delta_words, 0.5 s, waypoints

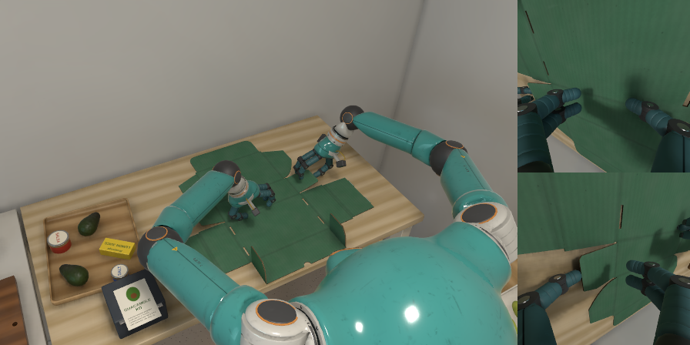R 178 991 1089, -49 87 -11, -74 -48 -48, 60, tips 0 -39 137, 12 38 139, -12 38 139. L 19 999 948, 34 88 34, -82 45 -36, 59, tips 0 38 137, 12 -38 138, -12 -38 138. Base. Camera 1028, 2 67 74, 100 -3 0

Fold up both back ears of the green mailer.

R left 37 up 44 near 21 tipnear 3 ccw 1 tipleft 7 close 1t500501500i500500500m500500500 L down 7 tipaway 0 open 2t500501500i500500500m500500500
